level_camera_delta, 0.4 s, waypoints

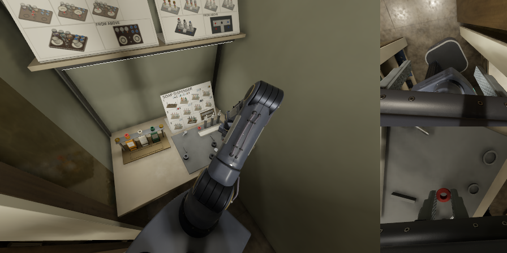R 241 725 520, 0 100 0, 76 0 -65, 24. L -412 389 -214, 0 100 0, -19 0 98, 110. Base. Head -45 48. Camera 779, 0 75 66, 100 0 0

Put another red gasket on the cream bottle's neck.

R339451500500498500476 L500500500500500500500 B500500500
